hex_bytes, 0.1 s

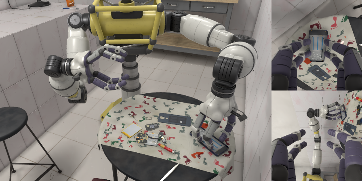R -72 446 880, 98 -3 -17, 3 100 0, 89, tips 29 -58 235, 29 57 234, -29 58 235, -29 -58 235. L 322 699 694, 0 100 0, -83 0 -56, 51, tips 29 41 234, 29 -36 234, -29 -36 234, -29 45 234. Camera 733, -1 54 84, 100 2 0

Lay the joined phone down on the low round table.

8008008008008008008E7800800800800800800800800800800800800800800800800800800ADB80080D7FF8007E47FC8007E47FD800819800
